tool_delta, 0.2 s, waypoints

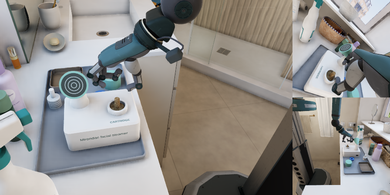R -56 359 433, -7 100 0, -100 -7 0, 29, tips 16 16 109, 16 77 108, 6 43 74. Base. Camera 1344, 3 66 75, 100 -4 0

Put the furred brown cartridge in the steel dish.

R501498512500500500501t500500497i500501499m500501500 B500500501
